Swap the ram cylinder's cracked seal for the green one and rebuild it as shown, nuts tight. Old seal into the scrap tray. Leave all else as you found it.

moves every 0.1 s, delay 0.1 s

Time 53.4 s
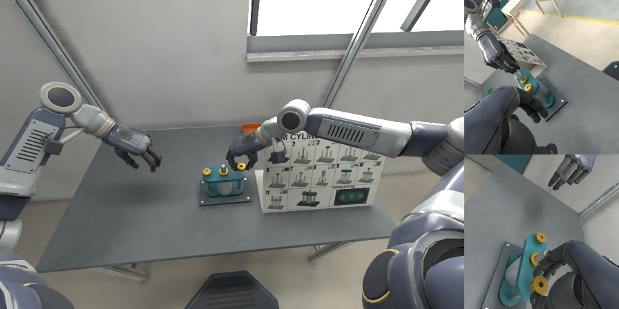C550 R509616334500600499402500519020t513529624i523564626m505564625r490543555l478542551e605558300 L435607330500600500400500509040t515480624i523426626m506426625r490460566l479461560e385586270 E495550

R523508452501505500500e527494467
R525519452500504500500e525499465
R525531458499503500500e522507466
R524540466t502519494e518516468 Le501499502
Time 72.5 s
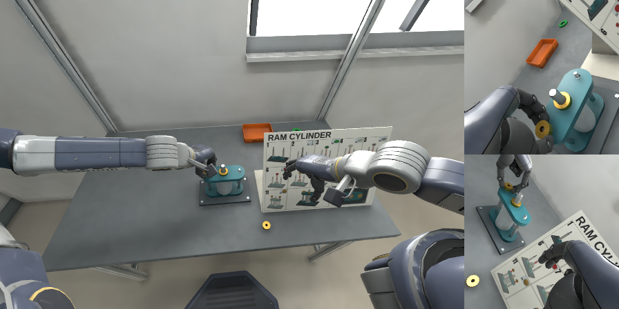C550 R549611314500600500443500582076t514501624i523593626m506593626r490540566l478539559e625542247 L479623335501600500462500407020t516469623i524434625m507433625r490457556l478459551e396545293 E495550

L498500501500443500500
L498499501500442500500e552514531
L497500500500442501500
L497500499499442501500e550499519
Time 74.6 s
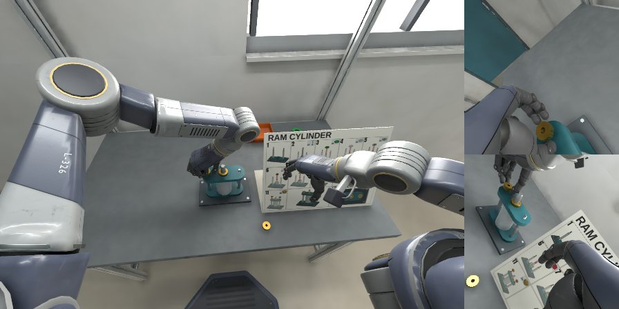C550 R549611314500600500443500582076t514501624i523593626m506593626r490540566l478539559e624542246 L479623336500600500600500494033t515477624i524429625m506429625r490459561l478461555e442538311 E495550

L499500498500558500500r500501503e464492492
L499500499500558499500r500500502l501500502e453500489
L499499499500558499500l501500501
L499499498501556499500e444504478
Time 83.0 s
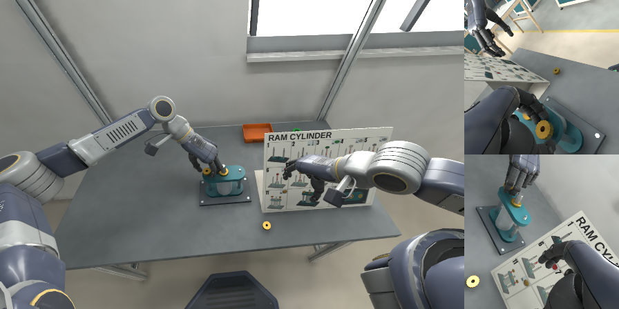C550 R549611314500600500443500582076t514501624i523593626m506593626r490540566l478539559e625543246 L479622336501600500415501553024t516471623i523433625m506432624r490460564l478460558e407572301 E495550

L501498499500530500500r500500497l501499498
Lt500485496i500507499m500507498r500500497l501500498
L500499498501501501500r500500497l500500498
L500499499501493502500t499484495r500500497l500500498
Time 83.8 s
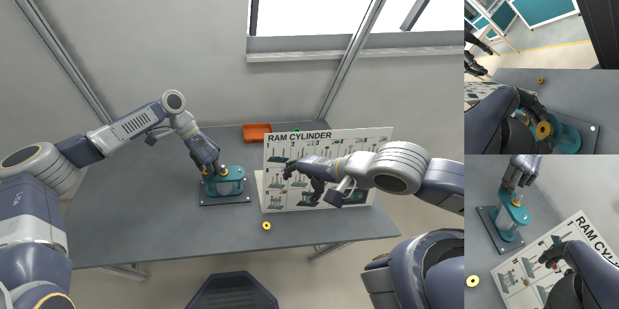C550 R549611314500600500443500582076t514501624i523593626m506593626r490540566l478539559e625543246 L479622336499600500414499550020t516470623i524436625m506434624r490460558l479460553e404572299 E495550

L500499500500449499500i499504499r499499499l500499499e469487473
L501499500500454499500t500488497i499505499m500506498r499499499e479460484
L501499500500460500500t501486496i499506498m499508497r499498499e491440494
L500499500501467500500t501487497i499505499m499507498e500445499
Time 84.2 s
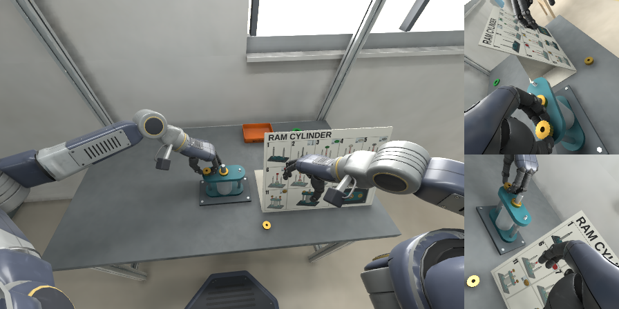C550 R549611314500600500443500582076t514501624i523593626m506593626r490540566l478539559e625543247 L479622336500600500403500475021t515470624i524435625m507434625r490459556l478458551e390565288 E495550

L499499500501472499500t500489497i499504499m500506498e507456501
L499500500500473499500t500487496i499505499m500507498e511462504
L499500500500472500500t500488496m500506497
L499500500500471500500m500506498
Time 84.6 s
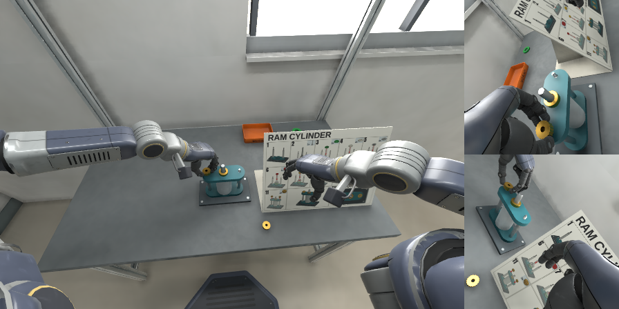C550 R549611314500600500443500582076t514501624i523593626m506593626r490540566l478539559e625542247 L479622336500600500424500435020t516470624i524435625m506434625r490457556l478458551e392543288 E495550

L499500500500469500500t500490497i499504499
L499499500500468500500t500489497i499505499e511511514
L499499500500462500500t500487496i498506498m500507497
L499500500500451500500e533512530
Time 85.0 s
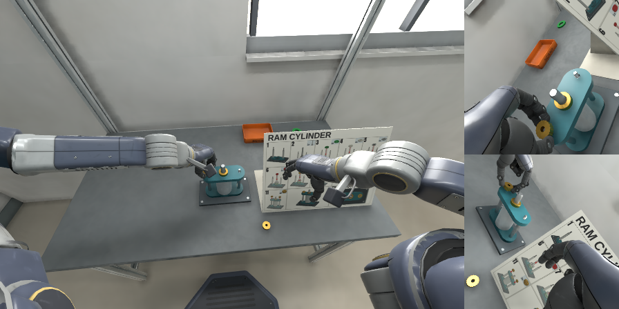C550 R549611314500600500443500582076t514501624i523593626m506593626r490540566l478539559e625542246 L479622336500600500460500408021t516470624i524435625m506433625r490457556l478458551e396544293 E495550

L499500500500444500500t500485496i498508498m500509497
L498499500501442500500t500484495e551513532
L498499500500442501500t501482494i499509498m500509497
L498500499499442501500t501481494e549503520
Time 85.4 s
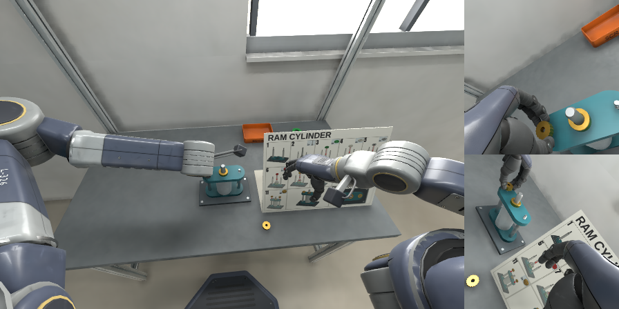C550 R549611314500600500443500582076t514501624i523593626m506593626r490540566l478539559e625542246 L479622336501600500538500407020t516470624i523436625m507435625r490457556l478458551e413550306 E495550

L498500498499443501500i499508498e550479513
L498499498500443501500e550468507
L498498498500442500500e542473502
L498497499500443500500e532484500
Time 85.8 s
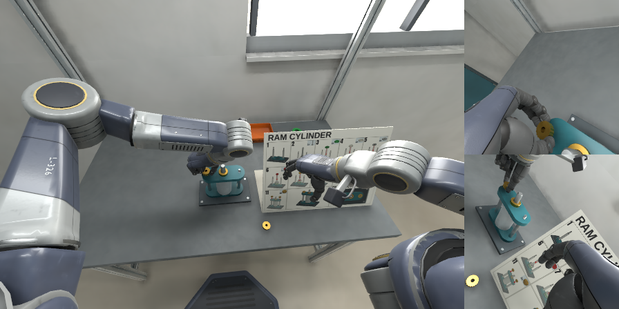C550 R549611314500600500443500582076t514501624i523593626m506593626r490540566l478539559e624542246 L479622336500600500595500469020t516470624i524436625m507435625r490457556l478458551e435545312 E495550

L498497499500458500500e520493500
L498498498500482500500
L499500498500496499500
L499500498
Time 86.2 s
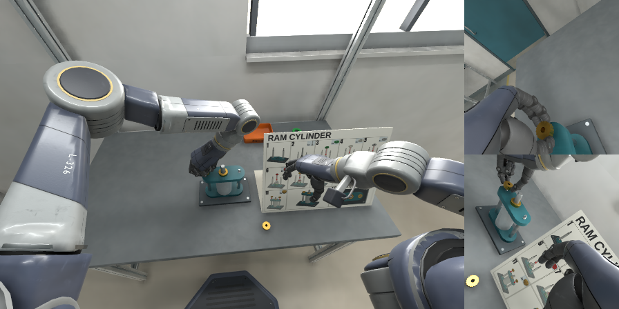C550 R549611314500600500443500582076t514501624i523593626m506593626r490540566l478539559e625542246 L479621336499600501596500529020t516470624i524436625m507435625r490457556l478458551e444540311 E495550

Lt501482494m499508497
L499493498t500487496i499505498m499506498
L498482498500502500500t500485495i499506498
L492481497500510500500t500483495i499507498m500508498
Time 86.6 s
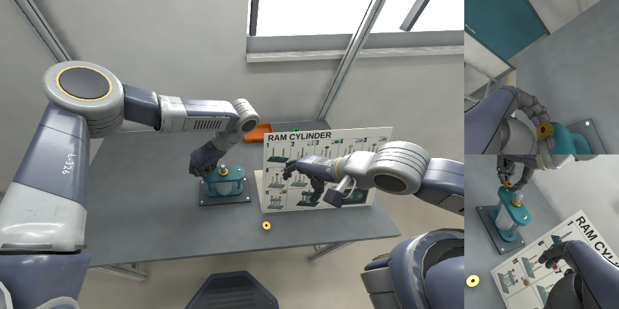C550 R549611314500600500443500582076t514501624i523593626m506593626r490540566l478539559e625542246 L479620336500600501596500529020t516470624i524436625m506435625r490457556l478458551e444540311 E495550

L483490496500521500500t500486496i499506498m500507498e484482493
L476498494500531500500t501488497e477480490
L471501494500537500500t501486496i498507498m500508497e469480487
L469504493499541500500t501484495i498508498m500509496e458491486
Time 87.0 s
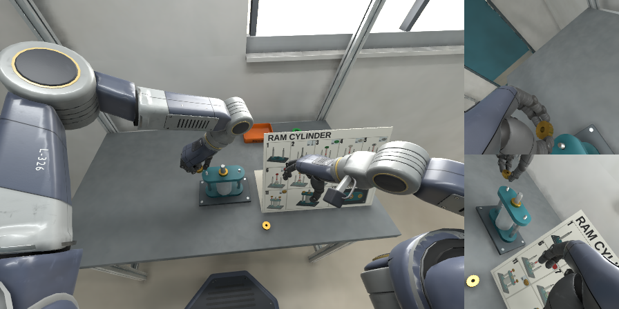C550 R549611314500600500443500582076t514501624i523593626m506593626r490540566l478539559e625542246 L473616335500600500600500500020t515470624i524436625m506434626r490457556l478458551e436532308 E495550

L471506492500542500500t502481494m500510496e448507486
L476512493500541500500e448514485
L481520494500541500500e454517484
L487527495501542500500t501482494i499509497e460513482
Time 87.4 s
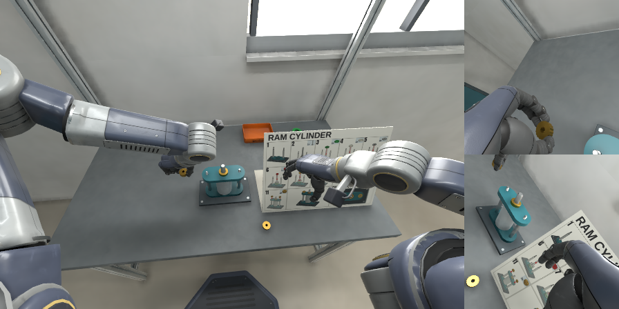C550 R549610314500600500443500582076t514501624i523593626m506593626r490540566l478539559e625542246 L460620332500600499576500435020t516470624i523435625m506434625r490457556l478458551e411534300 E495550

L491531495501542500500e467509481
L493533494500541500500e471508481
L493533494500541500500e473509480
L493535494500540500500
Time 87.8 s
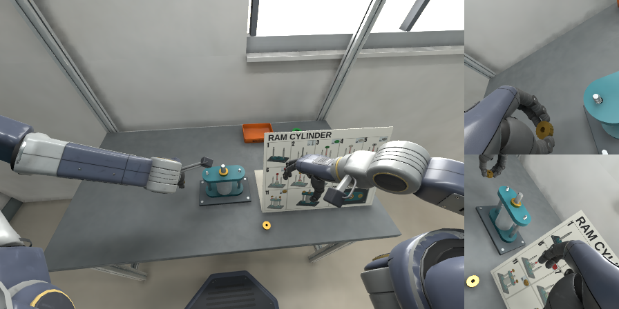C550 R549611314500600500443500582076t514501624i523593626m506593626r490540566l478539559e625542246 L457632330500600500530500405020t516470624i523436625m506434625r490457556l478458551e400537294 E495550

L493536495500537499500e472525478
R492499500500503500500 L494536496501527499500e478531484
R480499501500507500500 L496535498501513500500e489533495
R467499502500510499500e497513557 L498528500500504500500e495528501
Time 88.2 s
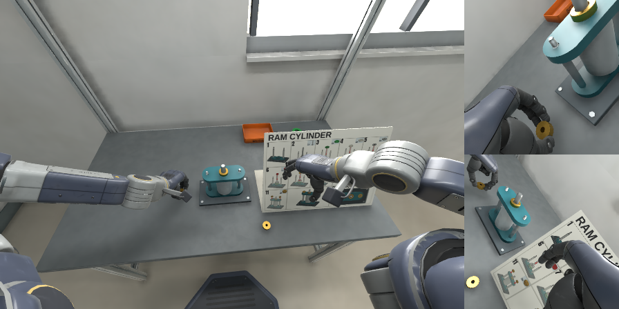C550 R548610315500600500445500583076t514501624i523593626m506593626r490540566l478539559e625542248 L454647328500600500477500403020t516470624i524436625m506434625r490457556l478458551e390546286 E495550

R458499505500514499500e487523581 L499518500e497519501
R453498506500517500500e469515594 L499510500t500488497i499505499m500506498e498511501
R451497507501517500500e451505594 L499504499t500497500i500501500m500502500
R450497508501516500500e437500584 Lt500501500i500499500m500499500
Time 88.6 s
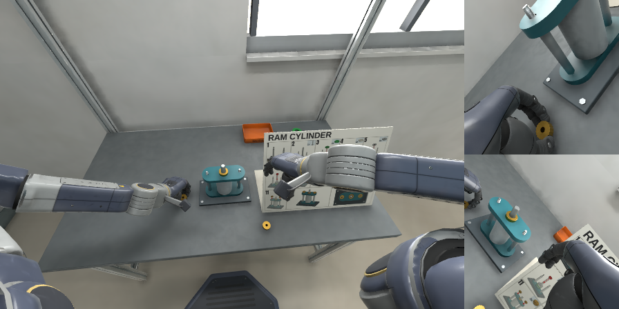C550 R531610316500600499462501592076t514501624i523593626m506593626r490540566l478539559e618548280 L454657328500600500473500404020t516470624i524436625m506434625r490457556l478458551e388555286 E495550

R448498515500515500500e430498569 Lt500502500i500498500m500498500
R446499525500513500500e429499553 Lt500503500i500497500m500497500
R448499531500510500500 Lt500505500i500495500m500495500r500500501l500500501
R455500534501507500500 Lt500505500i500495500r500502504l501502503
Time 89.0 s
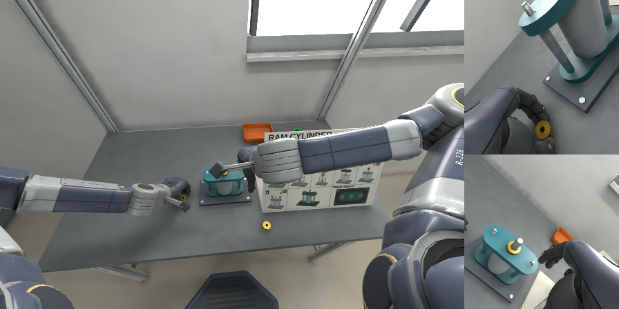C550 R509609324500600499484501599076t514501624i523593626m506593626r490540566l478539559e590547311 L454657328500600500473500404025t516473624i524433625m506432626r490457556l478458551e389555286 E495550

R468506527501504500500 Lt499504500r500501503l501503504
R483514515 Lr500501506l501502505
R494514506500501501500 L502492499r500501505l500501504e497497497
L502480499t500501500r500500503l500500503e496489494
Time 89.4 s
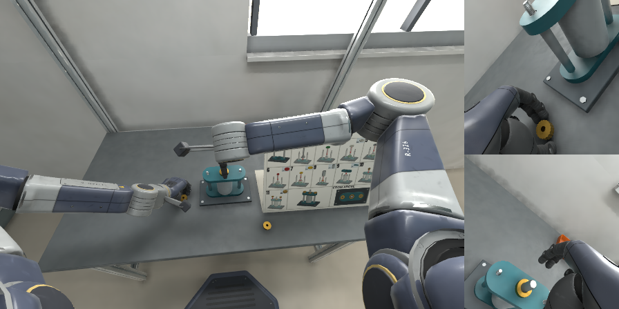C550 R494613336501600499491501600076t514501624i523593626m506593626r490540566l478539559e573552319 L454656328500600500474500404035t515478624i524428625m506428626r490459562l479461556e388555285 E495550

L500480499r500500502e493493490
L500490499r500500502l501500502e489512485
Le488526482
Le490530482
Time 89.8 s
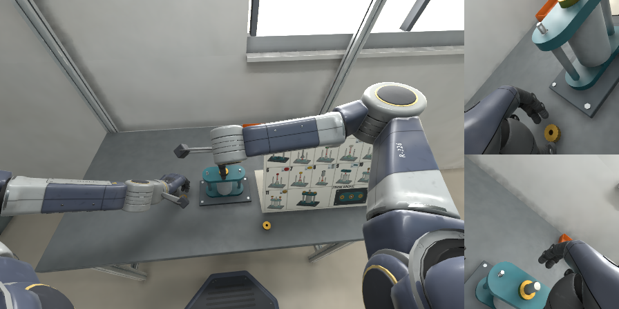C550 R493614337500600499492501600076t514501624i523593626m506593626r490540566l478539559e573552319 L454650328500600500474500404036t515478624i524428625m506428626r490459565l479461559e385555281 E495550

Le491532480
Le493533479
Le495534478
Le498535478
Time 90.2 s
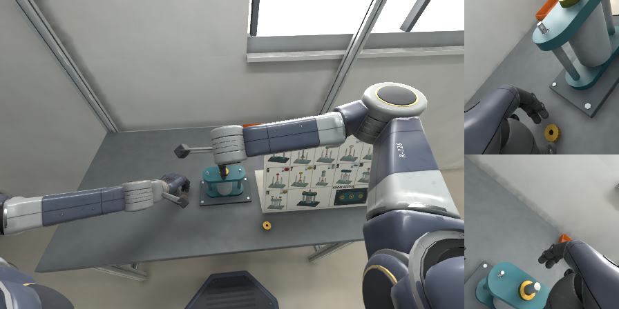C550 R493614337500600499492501600076t514501624i523593626m506593626r490540566l478539559e573552319 L454651328500600500474500404036t515478624i524428625m506428626r490459565l479461560e381569271 E495550

L500496500t500504500i500496500m500496500e500531480
L497476499t500513500i500487500m500488500e496503488
L493455499t500520500i500481500m500481500
L487444498
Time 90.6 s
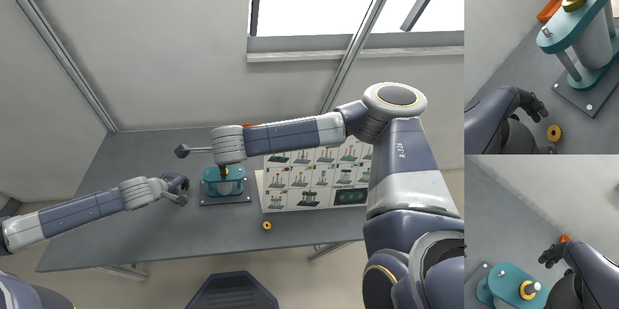C550 R493614337500600499492501600076t514501624i523593626m506593626r490540566l478539559e573552319 L453646328500600500474500404046t515483624i524423625m506423626r490459566l479461560e379579263 E495550

L481441498
L479444497
L480450497
L485461498
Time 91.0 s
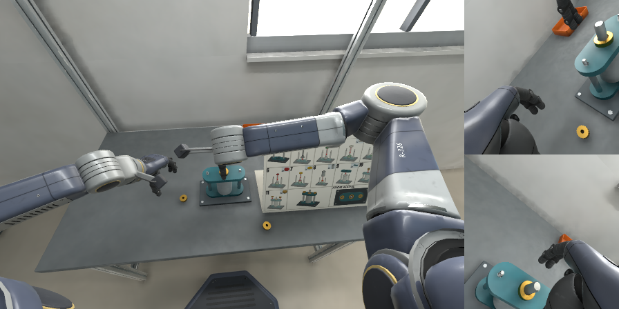C550 R493614337500600499492501600076t514501624i523593626m506593626r490540566l478539559e573552319 L444619328500600500474500404076t515499624i524408625m506408626r490459566l479461560e374556254 E495550

L490474499
L495487499
hold
hold
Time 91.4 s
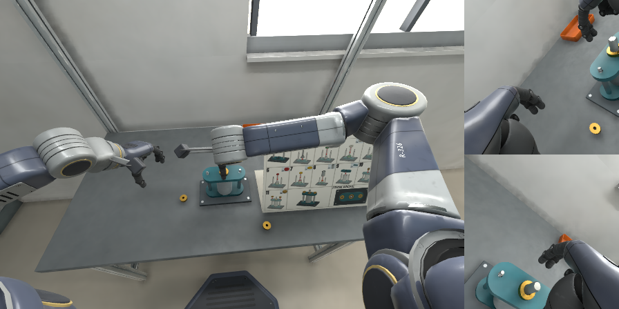C550 R493614337500600499492501600076t514501624i523593626m506593626r490540566l478539559e573552319 L440609327500600500473500404076t515499624i524408625m506408626r490459566l479461560e373551250 E495550

hold
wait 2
R502499499 L502499500
hold
hold
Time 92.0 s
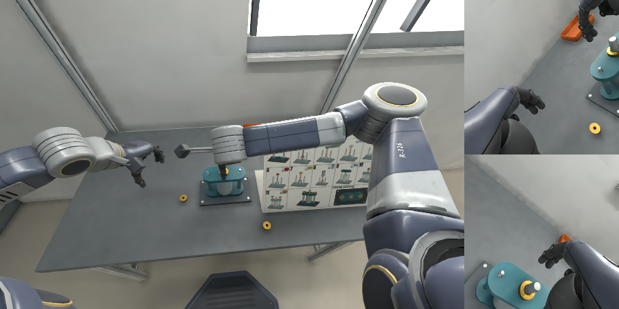C550 R494614337500600499492501600076t514501624i523593626m506593626r490540566l478539559e574552319 L440609327500600500474500404076t515499624i524408625m506408626r490459566l479461560e374551251 E495550

hold
R501508499
R502517499501499500500e498507500
R502523500e500508501
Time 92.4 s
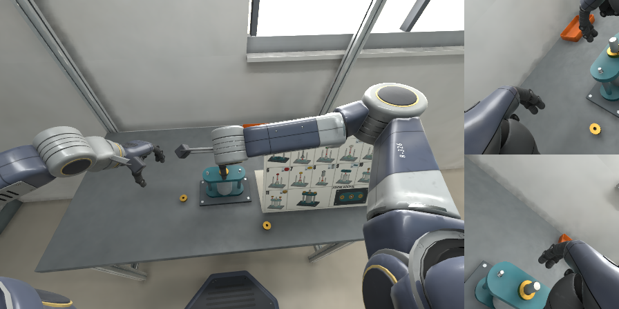C550 R494616337500600499492501600076t514501624i523593626m506593626r490540566l478539559e574553319 L440609328500600500474500404076t515499624i524408625m506408626r490459566l479461560e374551251 E495550

R501523500
R501519499
R501514498
R501506499 L501499499
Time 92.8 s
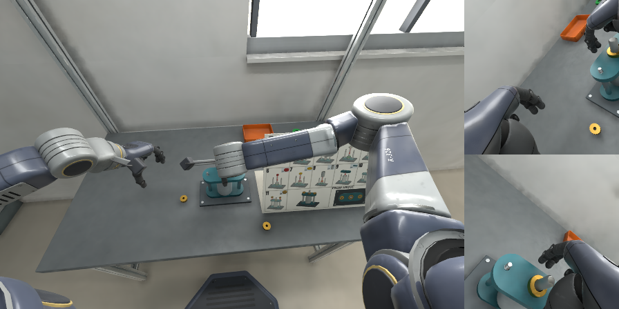C550 R494627337500600500491500600076t514501624i523593626m506593626r490540566l478539559e573559319 L441610327500600500474500404076t515499624i524408625m506408626r490459566l479461560e373552251 E495550

hold
hold
Rt501505500i500498500m500496500
Rt501513500i500490500m500488500
Rt500513500i500490500m500488500
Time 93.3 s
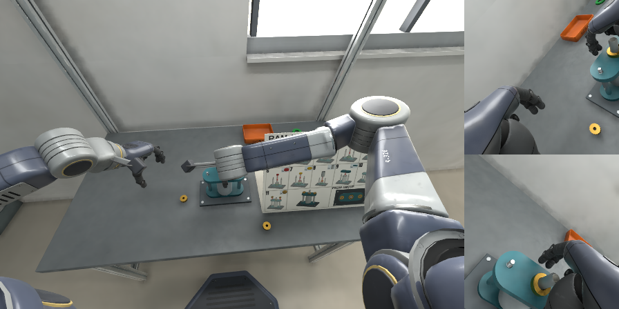C550 R494628337500600500491500600074t515502624i523592626m506592626r490540566l478539559e573559319 L441610328500600500474500404076t515499624i524408625m506408626r490459566l479461560e373552251 E495550

Rt500511500i500490500m500488500
Rt500498500i500491500m500498500
Rt500509499i500498499m500495498r500501499
Rt501521497i499494499m500490497r500500497l501500498
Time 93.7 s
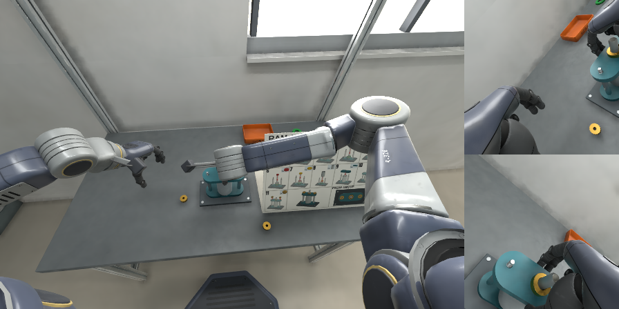C550 R494628337500600500491500600056t515510624i524581626m506581626r490540566l478539559e573559319 L441610328500600500474500404076t515499624i524408625m506408626r490459566l479461560e373552251 E495550

Rt502531494i499490498m499487496
R501498499t502529495i499489499r500500497l501500497
R501494499t502530493i499486498m499483496r500500497
R501489499m500483496r500500497l500500498
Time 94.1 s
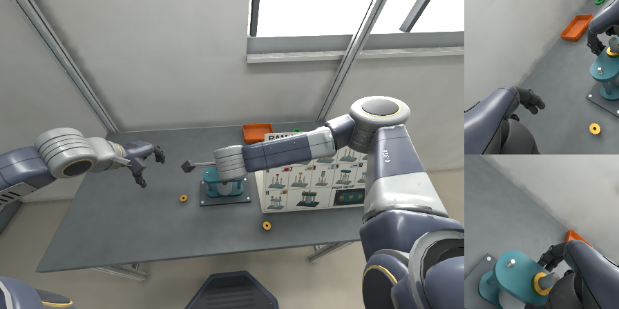C550 R494628337500600500491500600053t515513624i523581625m506581625r490540563l479539557e573559319 L441610328500600500474500404076t515499624i524408625m506408626r490459566l479461560e373552251 E495550

R501482499r500500497l500500498
R501477499r500500497l500501498e501486499
R501475499e502486499
R500475499t501530494r500501498l500501498e503488499
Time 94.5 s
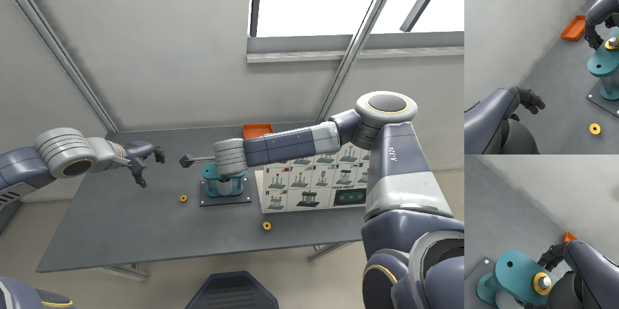C550 R494620337500600500491500600053t516513624i523581625m506581625r490540559l479540554e574554319 L441610327500600500474500404076t515499624i524408625m506408626r490459566l479461560e373551251 E495550

R500478500e500487498
R500483499
R501489499r499501499l500501499
hold
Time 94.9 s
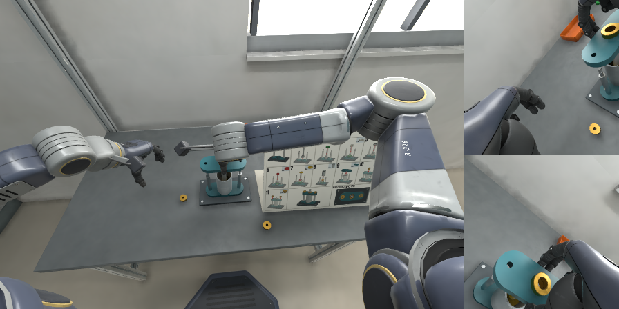C550 R494610337500600500491500600053t515513624i523581625m506581625r491541558l478541552e574549318 L441608327500600500474500404076t515499624i524408625m506408626r490459566l479461560e374551251 E495550

hold
Rr500501499l500500499
hold
hold
R502498486
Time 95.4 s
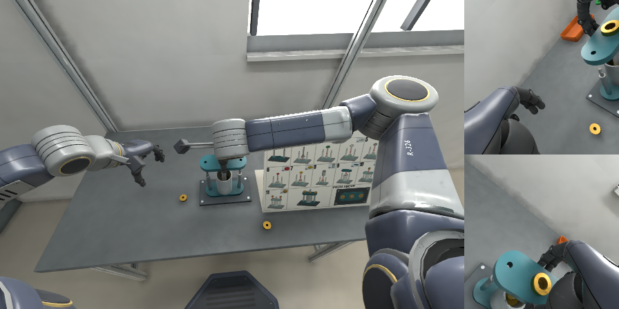C550 R494610337500600500491500600053t515513624i523581625m506581625r490542556l478542551e574549318 L441609327500600500474500404076t515499624i524408625m506408626r490459566l479461560e374551251 E495550

R503498472
R504499457e491499502
R505503447e484500504
R505516445e476509506
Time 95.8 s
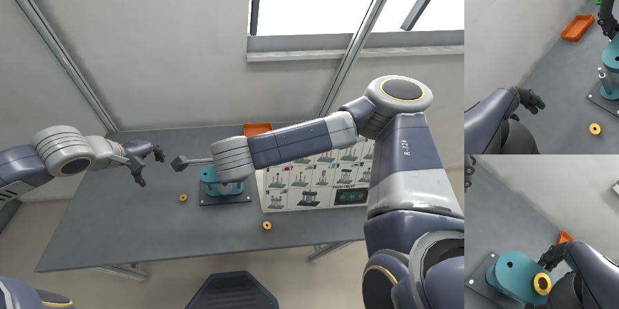C550 R495611323500600500491500600053t515513624i523581625m506581625r490542556l478542551e573549319 L440609327500600500474500404076t515499624i524408625m506408626r490459566l479461560e373551251 E495550

R505531450e471519507
R504547465e473528506
R503557480e479533502
R502560489e485534500
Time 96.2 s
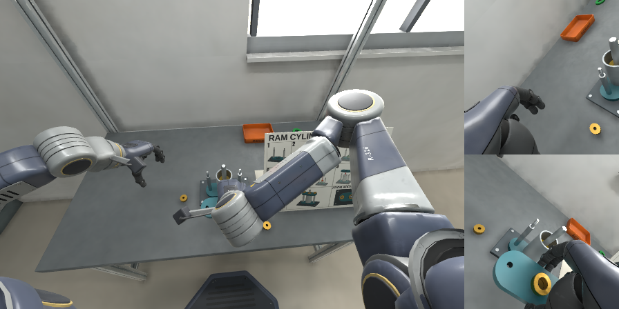C550 R497628305500600501491499600053t515513624i523581625m506581625r490542556l478542551e562557322 L441609328500600500474500404076t515499624i524408625m506408626r490459566l479461560e374551251 E495550

R502557493e490533498 L503499499
R502547496e491527496 L512499500500498500500
R501536497e495520497 L522499503500495500500
R501523499e496513497 L535499506500492500500
